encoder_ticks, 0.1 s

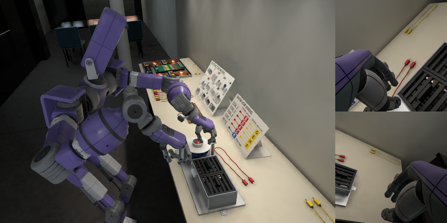R joints 111 68 -54 102 78 -85 22, 538 -325 368, -1 0 -100, 99 15 0, 20, tips 15 29 124, 24 65 125, 7 64 125, -10 40 66. L joints 105 20 -78 94 41 -89 78, 595 11 202, 2 -2 -100, -99 -15 -2, 19, tips 15 -30 124, 24 -64 125, 6 -64 125, -10 -40 66. Torso joints 404. Base. Camera 701 -896 883, -26 83 -49, 96 26 -6
3308,2819,1429,3205,2940,1084,2301,20,15,29,124,24,65,125,7,64,125,-10,40,66,3244,2281,1157,3115,2512,1036,2934,19,15,-30,124,24,-64,125,6,-64,125,-10,-40,66,404,0,0,2048

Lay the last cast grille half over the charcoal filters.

3308,2818,1429,3205,2939,1085,2301,20,15,29,124,24,65,125,7,65,125,-10,41,66,3274,2362,1195,3186,2593,1069,2809,20,15,-30,124,24,-64,125,6,-64,125,-10,-40,65,404,0,0,2048
